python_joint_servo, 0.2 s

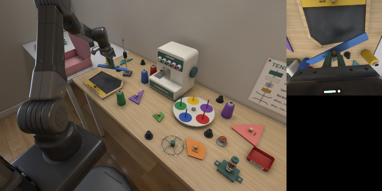R joints -30 55 68 -7 51 46, 648 234 130, 14 -3 -99, 22 98 0, 17. Torso joints 478. Base. Camera -74 -506 709, 62 42 -66, 52 -85 -5
arm.servo_j([-0.515, 0.963, 1.192, -0.126, 0.882, 0.810])
arm.gripper.move(0.017)
torso.move(0.478)
base.move(0.000, 0.000, 0.000)

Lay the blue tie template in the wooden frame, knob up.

arm.servo_j([-0.564, 1.032, 1.139, -0.150, 0.894, 1.109])
arm.gripper.move(0.000)
